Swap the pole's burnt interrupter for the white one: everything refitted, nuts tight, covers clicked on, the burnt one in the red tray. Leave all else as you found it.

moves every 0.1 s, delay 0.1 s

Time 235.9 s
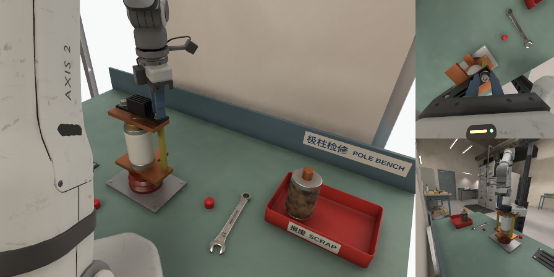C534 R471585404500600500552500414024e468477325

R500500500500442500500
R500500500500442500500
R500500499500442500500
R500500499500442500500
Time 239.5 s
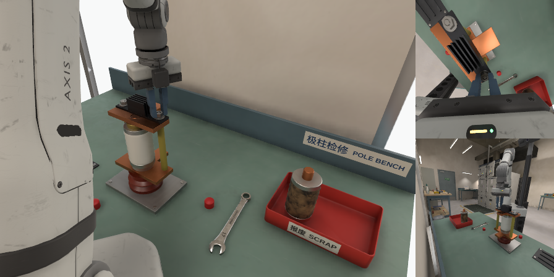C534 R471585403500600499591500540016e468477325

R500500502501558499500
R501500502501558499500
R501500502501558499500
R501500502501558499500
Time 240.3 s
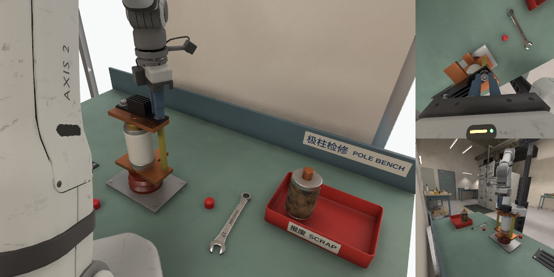C534 R471585403500600499537500407016e468477325

R502500501501558499500
R502500501501558499500
R502500501500558499500
R502500500500558499500
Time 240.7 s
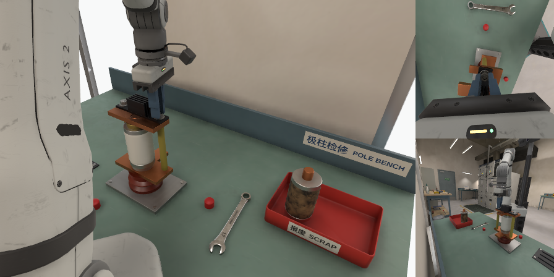C534 R471585403500600500458500409016e468477325

R502500500500558499500
R502500500500546499500
R501500500500525499500
hold
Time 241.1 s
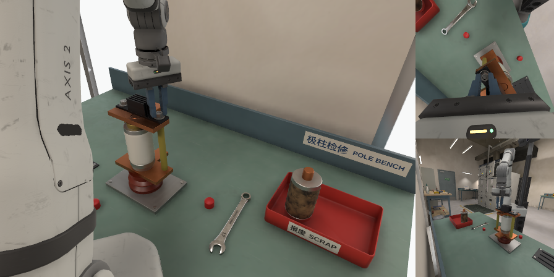C534 R471585403499600500410499457016e468477325

hold
hold
R501500500500500500510
R501500500500500500508
hold
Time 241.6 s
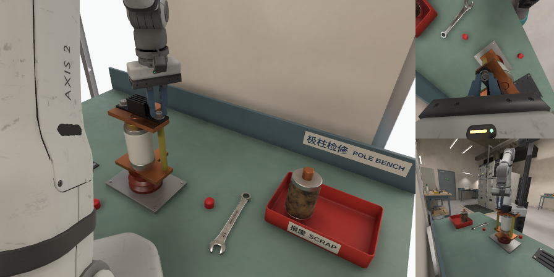C534 R471585403499600500408499460017e468477325

hold
R500500500500488500500
R500500500500466500500
R500500500500449500500
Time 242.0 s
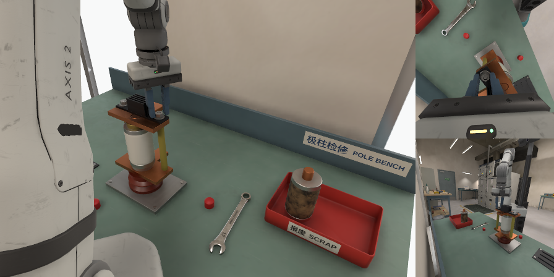C534 R471585404500600500413500450024e468477325

R500500500500443500500
R500500499500442500500
R500499499500442500500
R500499500500442501500
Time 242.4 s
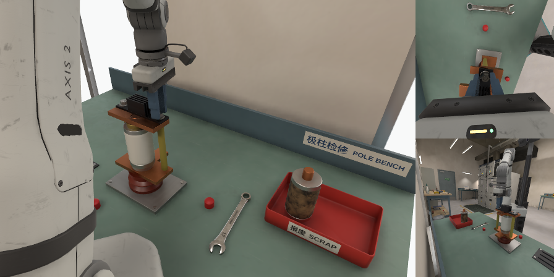C534 R471585403500600500474500403024e468477325

R500500500500442501500
R500500500500442500500
R500500500500442500500
R500500500500442500500
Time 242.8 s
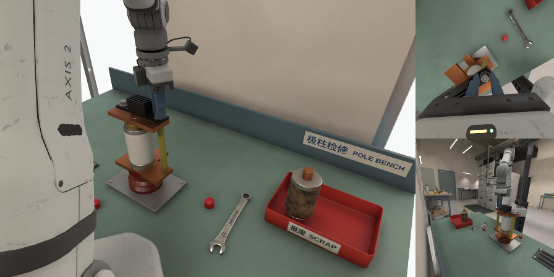C534 R471585403500600500552500414024e468477325

R500500500499442500500
R500500500499442500500
R500500500500442500500
R500500500500442500500
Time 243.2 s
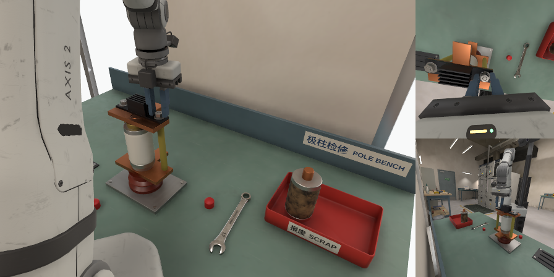C534 R471585403500600500598500478024e468477325

R500499500500442500500
R500499500500442500500
R500500500500442501500
R500500499499442500500
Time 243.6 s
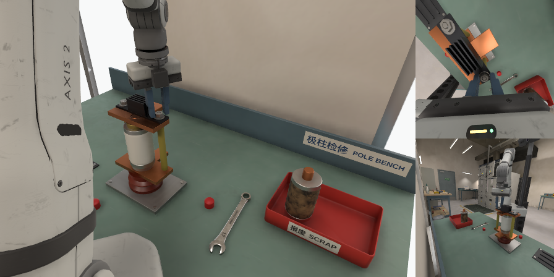C534 R471585404500600500583500555024e468477325

R500500500499442500500
R500500500500442500500
R500500500500442501500
R500500500500442500500
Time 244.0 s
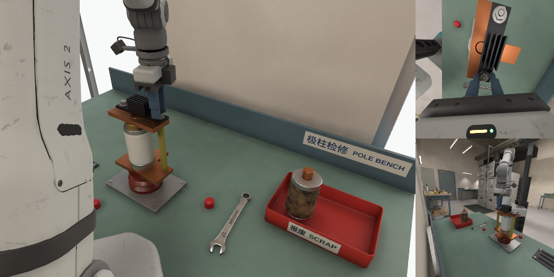C534 R471585403500600500518500598024e468477325

R500500500500442500500
R500500500500442500500
R500499500500442501500
R500500500500454500500
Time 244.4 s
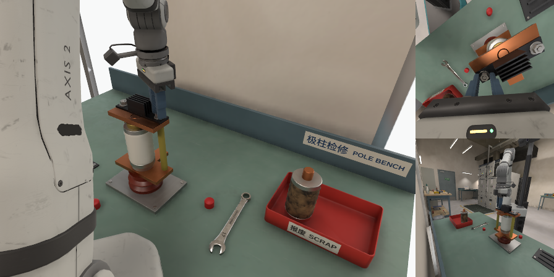C534 R471585403500600500441500581024e468477325

R500500500500476500500
R500500499500493500500
hold
R500500500500500500476
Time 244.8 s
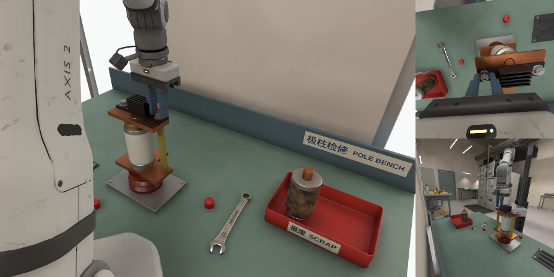C534 R471585403500600500419500559024e468477325

hold
hold
hold
R500500500500513500500
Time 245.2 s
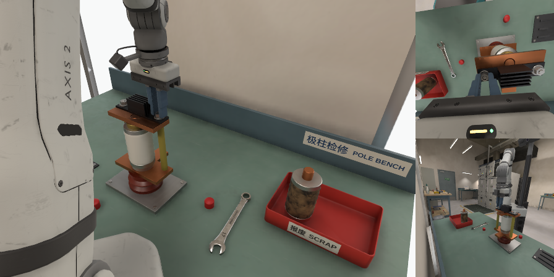C534 R471585403500600500419500558016e468477325

R500500500500534500500
R500500500500551500500
R500500500500557500500
R500500500500558500500
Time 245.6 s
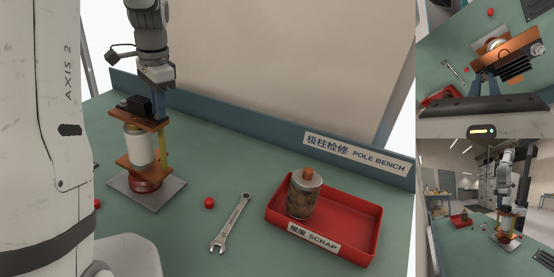C534 R471585403500600500456500590016e468477325

R500500501500558499500
R500500501500558499500
R500500501500558499500
R500500501501558500500
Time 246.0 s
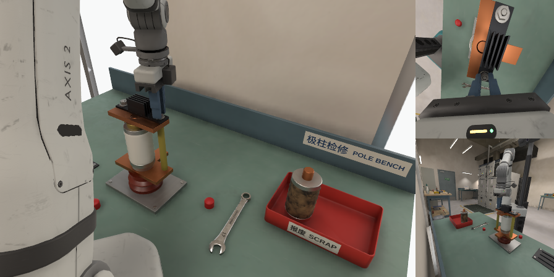C534 R471585403500600500535500594016e468477325

R500500501501558500500
R500500502501558499500
R500500502500558499500
R500500502500558499500
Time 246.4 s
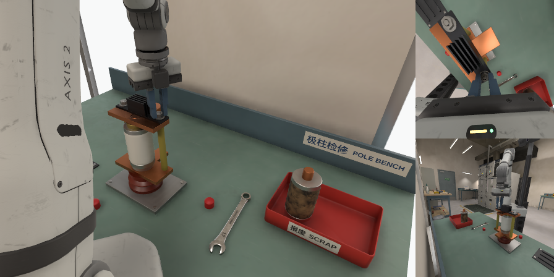C534 R471585403500600500592500540016e468477325

R500500502501558500500
R501500502501558499500
R501500502501558499500
R501500502501558499500
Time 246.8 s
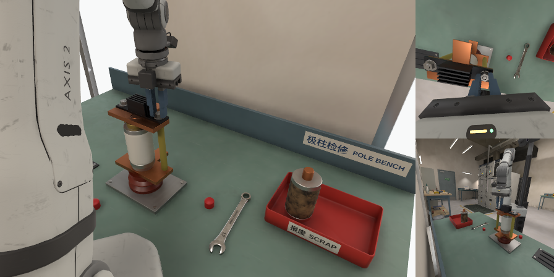C534 R471586403500600499592500462016e468477325

R501500502501558499500
R501500502501558499500
R502500502501558499500
R502500501500558499500
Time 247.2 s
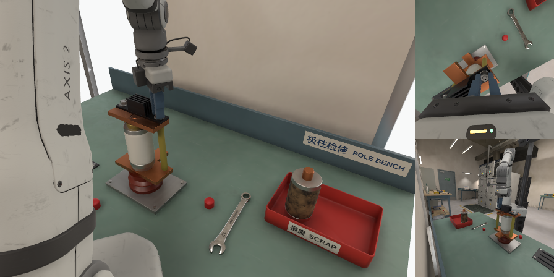C534 R471586403500600500536500407016e468477325

R502500501500558499500
R502500501500558499500
R502500501500558499500
R502500501500558499500
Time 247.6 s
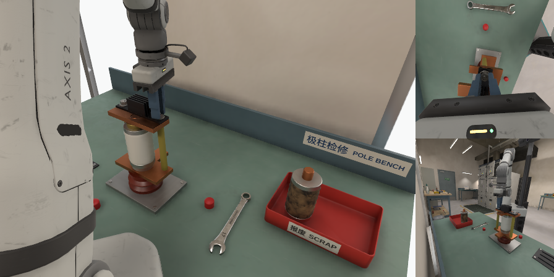C534 R471586403499600500458499409016e468478325

R502500500500558499500
R501500500500546499500
R501500500500524499500
R501500500500507499500
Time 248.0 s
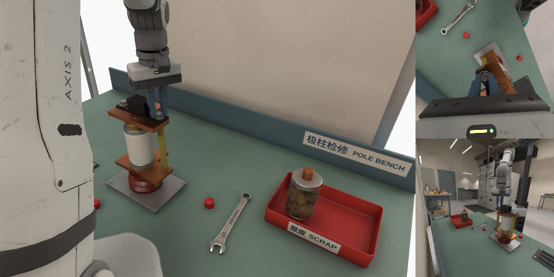C534 R471586403499600500409499458016e468477325

hold
hold
R501500500500500499510
R501500500500500499508
hold
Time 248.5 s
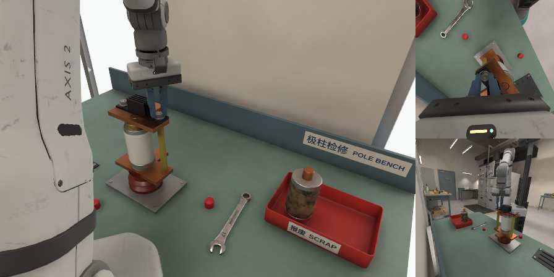C534 R471586403500600500408500460016e468478325

hold
R500499500500496500500
R500499500500477500500
R500500500500457500500
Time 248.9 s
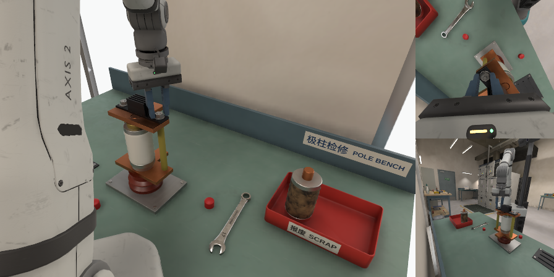C534 R471586403500600500409500458024e468478325

R500500500500445500500
R500500500500442501500
R500500500500442501500
R500500499500442500500
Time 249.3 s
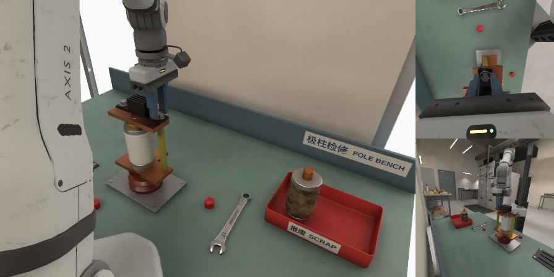C534 R471586404500600500455500410024e468477325

R500500500500442500500
R500499500499442500500
R500500500499442500500
R500500500500442500500
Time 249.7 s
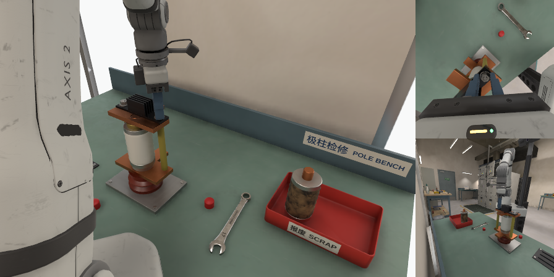C534 R471586403500600500534500406024e468477325

R500500500500442501500
R500499500500442500500
R500500500500442500500
R500500500500442500500
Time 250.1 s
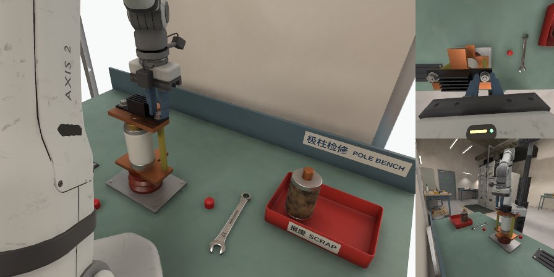C534 R471586404500600500591500459024e468477325

R500500499499442500500
R500500500499442500500
R500500500500442500500
R500500500500442501500
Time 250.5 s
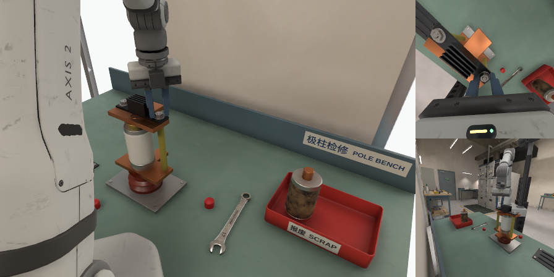C534 R471586403500600500593500537024e468478325

R500500500500442501500
R500500500500442500500
R500500500500442500500
R500499499500442500500
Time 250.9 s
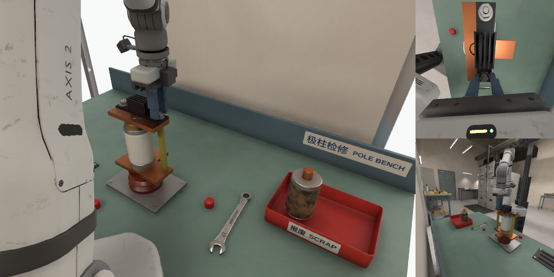C534 R471586404500600500537500593024e468478325

R500499500500442500500
R500500500500442500500
R500500500500442500500
R500500500500446500500
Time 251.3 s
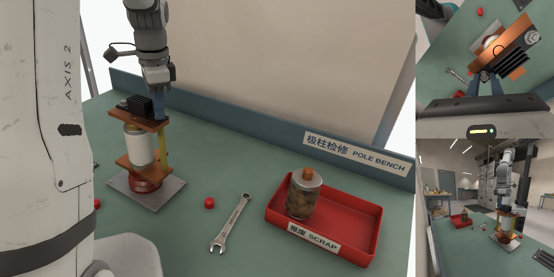C534 R471586403500600500459500591024e468477325

R500500500500465500500
R500500500500485500500
hold
R500499500500500500476
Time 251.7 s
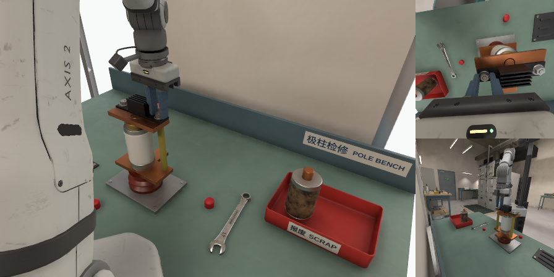C534 R471586403500600500419500559024e468477325

hold
R500500500
hold
R500500500500504500500
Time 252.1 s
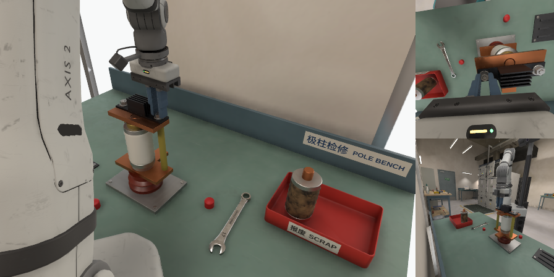C534 R471586403500600500419500559016e468477325

R500500500500521500500
R500500500500540500500
R500500500500552500500
R500500500500555500500
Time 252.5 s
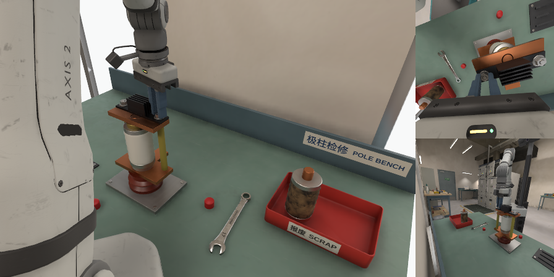C534 R471586403500600500438500578016e468477325

R500500500500555500500
R500500501500555500500
R499500501500555500500
R499500501500555499500
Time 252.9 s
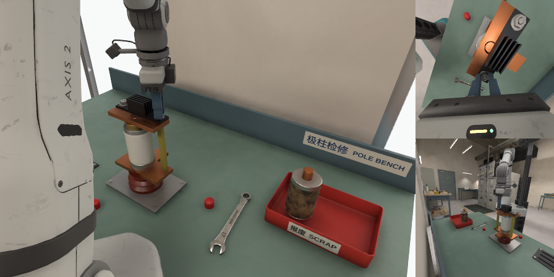C534 R471586403500600500509500600016e468477325

R500500501500555499500
R500500501501554499500
R500500502501554500500
R500500502501555500500
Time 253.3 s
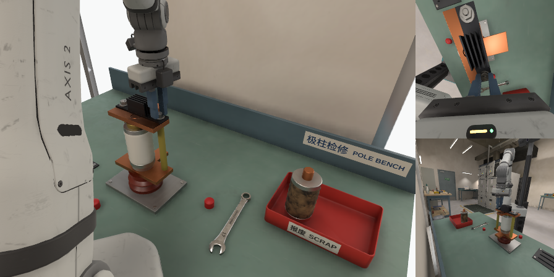C534 R471586403500600500575500566016e468477325

R500500502501555500500
R500500502501555499500
R500500502501555499500
R501500502501555499500
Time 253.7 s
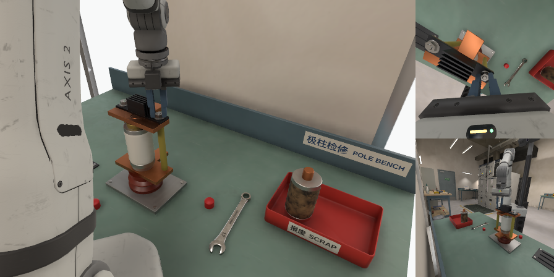C534 R471586403500600500600500496016e468477325

R501500502500555500500
R501500502500555499500
R501500502501555499500
R501500502501555499500
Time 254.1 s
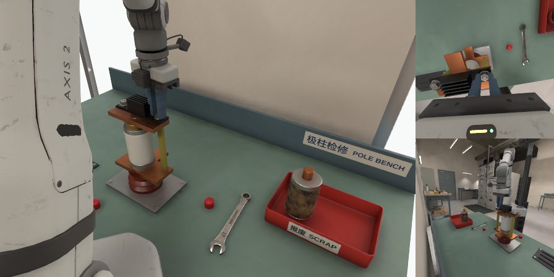C534 R471586403499600499570500428016e468478325

R502500501501555499500
R502500501500552499500
R502500501500535499500
hold
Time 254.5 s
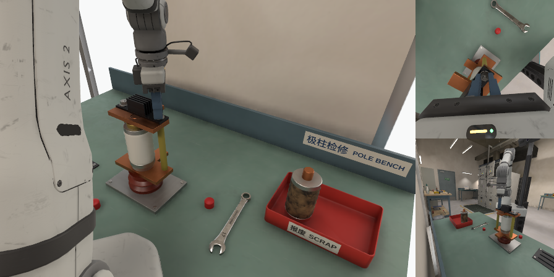C534 R471586403500600500503500400016e468478325

hold
hold
R502500501501501500510
R502500501500501500509
hold
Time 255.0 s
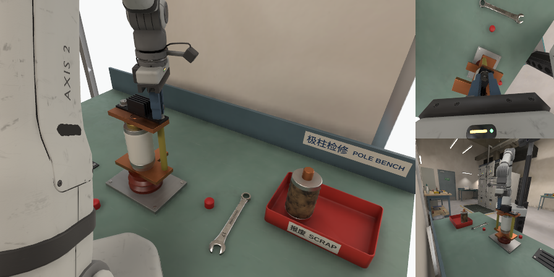C534 R471586403500600500490500401016e468478325

R502500501500500499500
hold
hold
hold
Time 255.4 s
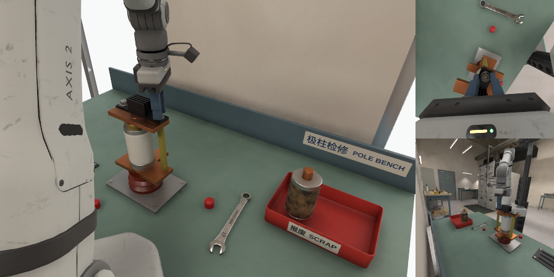C534 R471586404500600500489500401025e468478325

hold
R501492498500498500500
R505487496500496500500
R516493489500491500500
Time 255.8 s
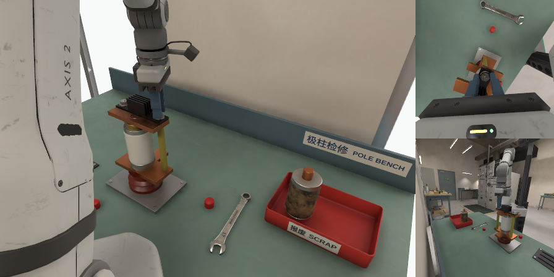C534 R471584403500600500491500400025e468477325

R526507482500486500515
R534522476500481501500
R536531474500478501500
R535538473500476500500
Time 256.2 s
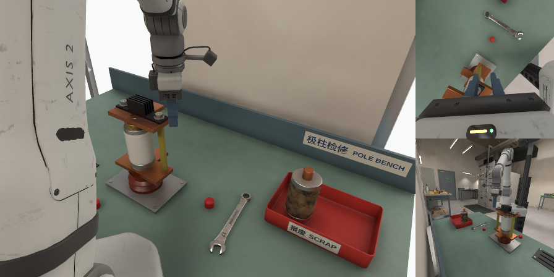C534 R482588396499600500512500401031e472476321

R531541475500476499500
R528544476500476500500
R526546477500476500500
R525547477500476500500
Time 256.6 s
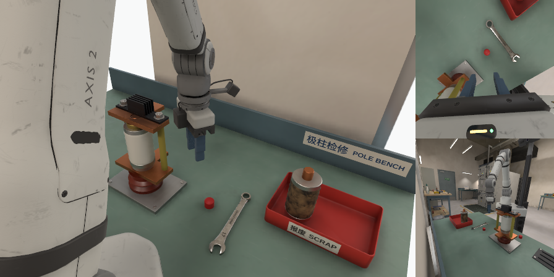C534 R495605386499600500544501410040e479478324

R525546477500476499500
R526545476500476500500
R528544476500476500500
R527541478500477500500
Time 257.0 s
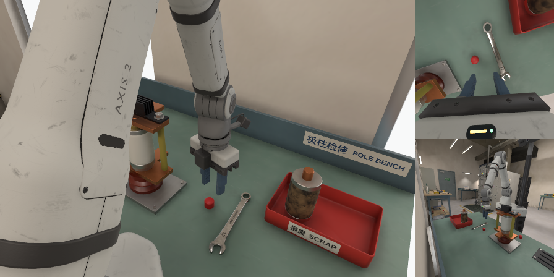C534 R506624377499600500571501430040e488485332

R524537480500479499500
R516530487500485499500
R509522493500491500500
R503512498
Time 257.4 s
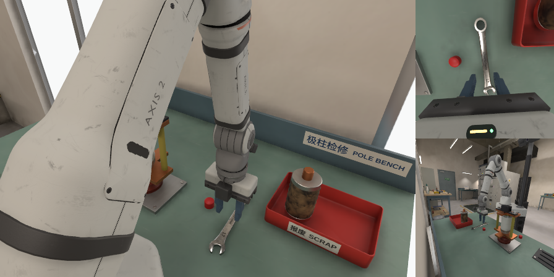C534 R515639371500600500586500450040e498493338

hold
hold
hold
hold
R500510500
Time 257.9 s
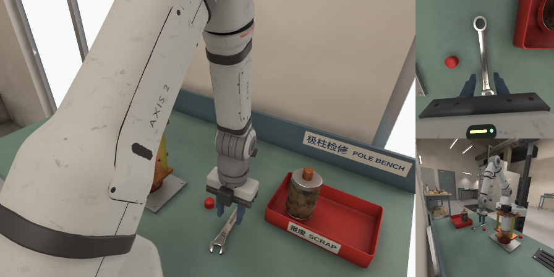C534 R515641371500600500587500451040e500496340

R500519500500499500500
R500521500
R500516500
R500508499
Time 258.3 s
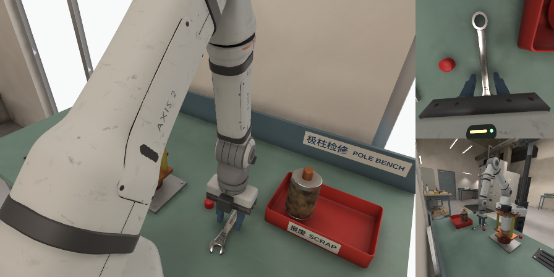C534 R515647371500600500588500452040e502500344

R500503500
R500501500500500500460
hold
hold
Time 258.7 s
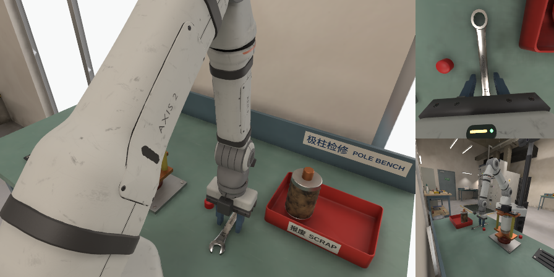C534 R515648371500600500588500452040e502502345

hold
hold
hold
hold
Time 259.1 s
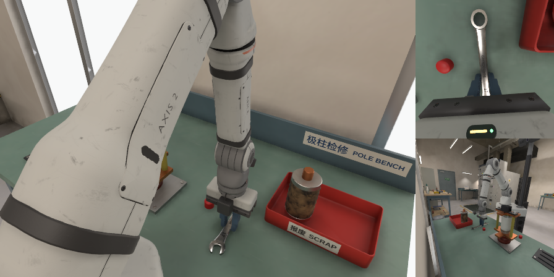C534 R515648371500600500588500452018e502501345

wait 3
R499490502500501500500
R497479505500502500500
R493467515500504500500
R489462524500505500500
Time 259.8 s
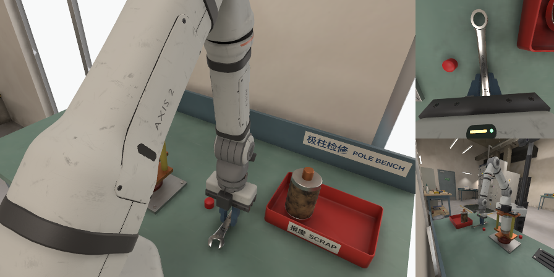C534 R514643372500600500587500450018e501499343

R488458531500506500500
R488456533500507500500
R491455533500507500500
R493454533500507500500
